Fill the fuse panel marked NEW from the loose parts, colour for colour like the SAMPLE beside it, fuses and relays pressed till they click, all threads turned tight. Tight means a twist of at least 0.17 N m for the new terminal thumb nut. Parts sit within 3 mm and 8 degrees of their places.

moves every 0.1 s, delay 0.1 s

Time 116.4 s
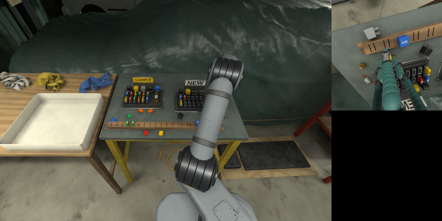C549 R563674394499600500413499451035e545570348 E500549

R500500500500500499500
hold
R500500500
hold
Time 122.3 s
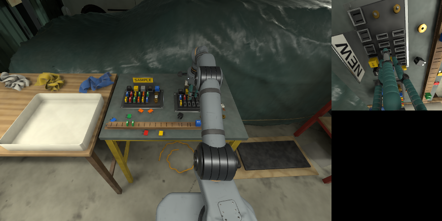C549 R543670434500599511549510413034e540589368 E500549

R500514502
R500517502
R500519503
R500521503
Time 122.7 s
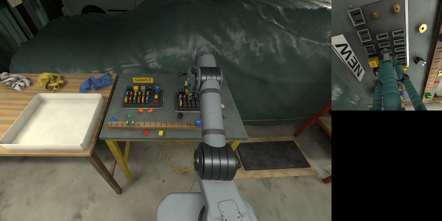C548 R543670435499599512549511413034e540589369 E500549

R500522502
R500521502
R500502503499500500500
hold
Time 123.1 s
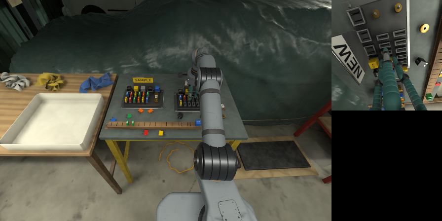C548 R543671435499599512549511413034e540590369 E500549

hold
hold
hold
hold
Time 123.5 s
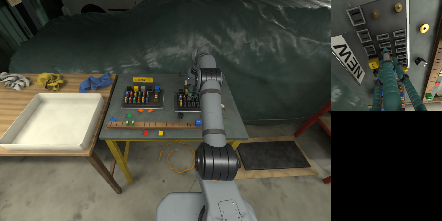C549 R543671435499599511549510413034e541591369 E500549

R500501501500500500500
hold
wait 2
R500500500
hold
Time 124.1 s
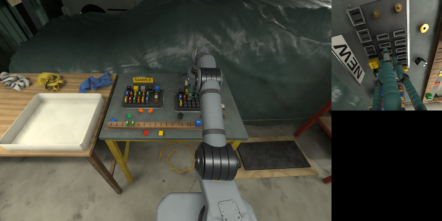C549 R543671434499599511549510413034e541591368 E500549

hold
hold
R500500500500500500510
R500500500500500500507
hold
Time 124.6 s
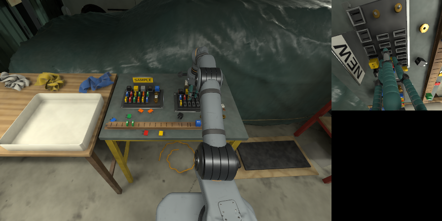C549 R543671434499599511549510413035e540590368 E500549

hold
R500499501
R500492500501500500500
R499485499
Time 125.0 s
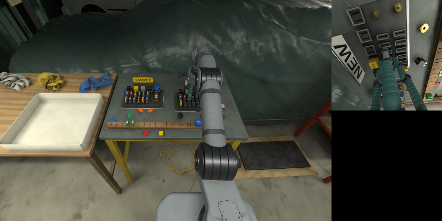C549 R543671434499599511549510413044e541590368 E500549

R494483496
R486487492
R471493483499500500500
R458498475498500500503
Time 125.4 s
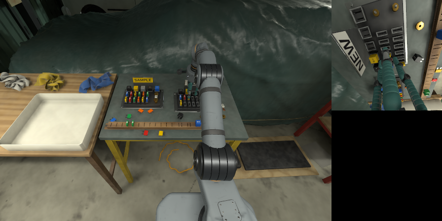C549 R541665433499599512549511413041e538584366 E500549

R449499470497499499500
R446500468
R445500467497500499500
R446500467
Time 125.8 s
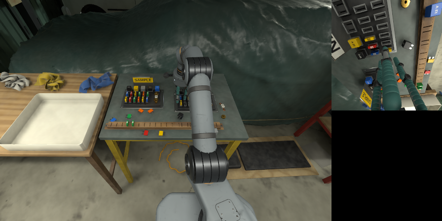C549 R520665421499600510549509414044e524574358 E500549

R446500468497500500500
R446501468
R445501468497499500500
R445500468
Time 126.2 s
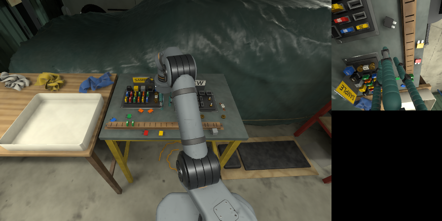C549 R497665407499600506549506413044e509568350 E500549

R446500468497500499500
R447501468
R449504470498500500500
R455507474498499500500
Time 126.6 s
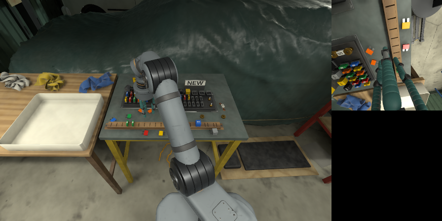C549 R473665394500600503549503413044e494567343 E500549

R468509481
R482509489
R493505496499500501500
hold
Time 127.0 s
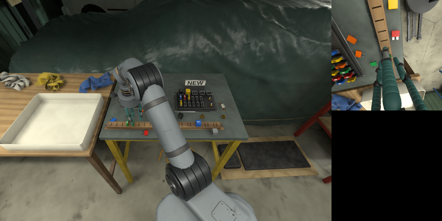C549 R459668386501600501550501413044e485569339 E500549

hold
hold
hold
R499502500
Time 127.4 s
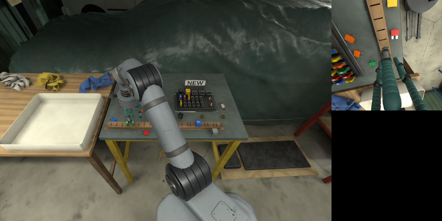C549 R458669385500600501550501414044e485570339 E500549

R499505501501501500500
R498510501
R498513501
R499511501501500500500
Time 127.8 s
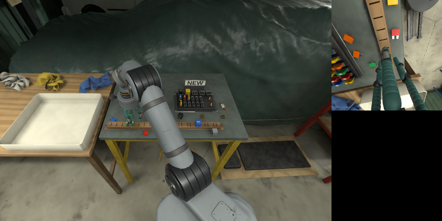C549 R457672386500600501549501413044e484571340 E500549

R500508501
R500505500
R500504500
hold
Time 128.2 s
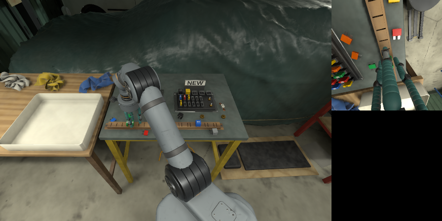C549 R457675386500600502549502413044e483572340 E500549

hold
R501499500500500500489
hold
R500500500
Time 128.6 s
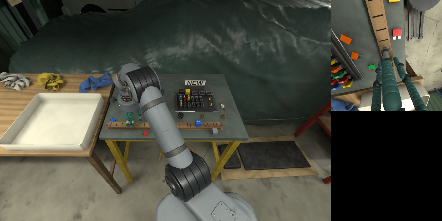C549 R457675386500600502549502413041e483573340 E500549

hold
hold
hold
R500491500500500500490
R501481501500500500490
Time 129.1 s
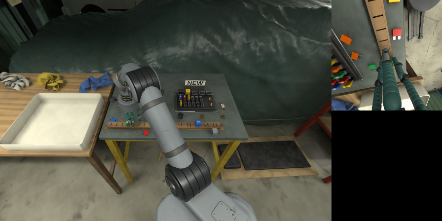C549 R457675386500600502549502413035e483573340 E500549

R503468502500500500490
R507462503
R518468509
R531480517500500500500
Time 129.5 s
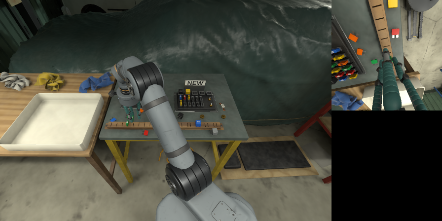C549 R459663387500600503549502413034e486567338 E500549

R544492524501500500500
R550498527
R553500528501500500500
R552500528
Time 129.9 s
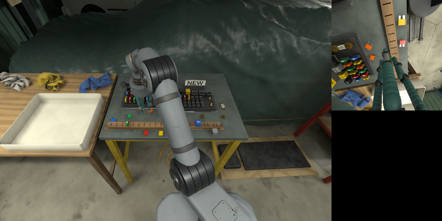C549 R475658395500600504550503413034e497564342 E500549

R552500529502501500500
R553500529
R553500529502500500500
R552500528502500500500
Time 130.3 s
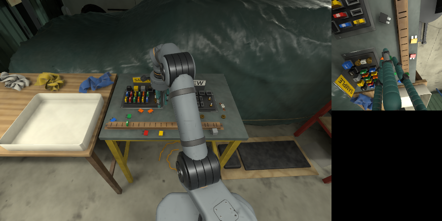C549 R498658407500600505549505413034e511566349 E500549

R552500528502500500500
R553500528502500500500
R553500529502500500500
R552501528502500500500
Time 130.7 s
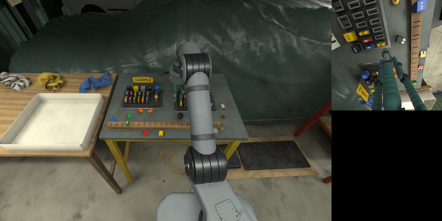C549 R521658419500600508549507413034e525571357 E500549

R549504527502500500500
R544508525502500500500
R533513520
R522517513502500500500
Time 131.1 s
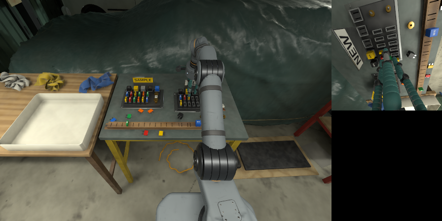C549 R542659430500600509549508413034e540582365 E500549

R509515507
R502510503
hold
R500502500
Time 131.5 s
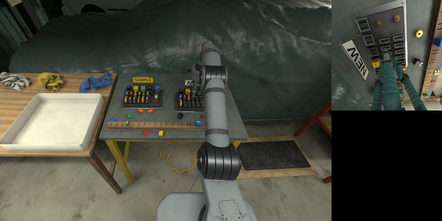C549 R548665434500599511549510414034e544588367 E500549

hold
hold
hold
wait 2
R500501499500501498500
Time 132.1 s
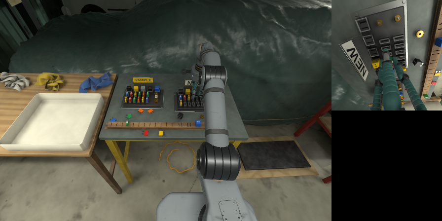C549 R548666434500599511549510414034e544588367 E500549

R501503498499503496500
R501503498499502495500
R500504500500501497500
R500504500
